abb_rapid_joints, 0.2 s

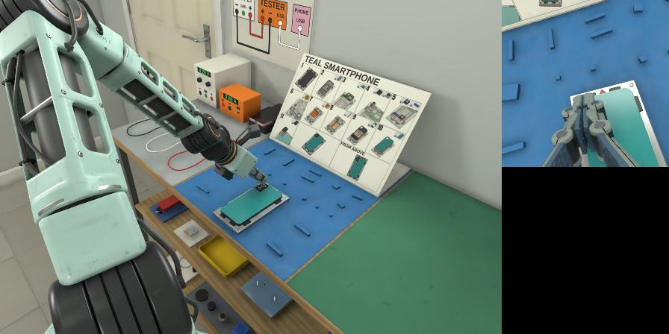R joints -48 50 -43 117 2 -4 -126, 600 -2 56, 55 -33 -77, -52 -85 -1, 0. Torso joints 405. Base. Camera -120 -171 647, 77 21 -60, 26 -96 0
MoveAbsJ [-47.8,50.5,-43.1,117.1,2.2,-4.0,-126.3], vmax, fine, tool0;
g_MoveTo 0.0;
Set_torso [405.0];
Set_base [0.0,0.0,0.0];

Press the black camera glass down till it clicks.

MoveAbsJ [-53.6,45.0,-47.6,120.5,1.2,-0.5,-126.3], vmax, fine, tool0;
g_MoveTo 40.0;
Set_base [0.0,0.1,0.0];
